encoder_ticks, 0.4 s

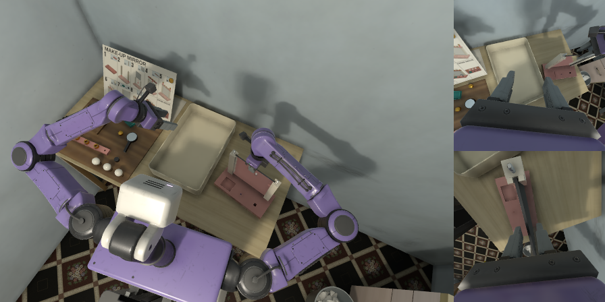R joints 96 50 93 111 -45 -118 -148, 464 -173 1018, 1 -1 -100, 93 -36 2, 30. L joints 101 70 112 124 74 91 -4, 463 173 1183, 46 -42 -78, -61 -79 7, 60. Torso joints 750. Base. Camera 45 -143 1935, 44 10 -89, 30 -95 4
3146,2620,3103,3316,1539,711,366,30,3196,2842,3321,3461,2893,3088,1998,60,750,0,0,2048

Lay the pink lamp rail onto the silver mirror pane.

3202,2755,3097,3387,1443,753,511,30,3217,2977,3226,3500,2724,3269,2153,60,750,0,0,2048
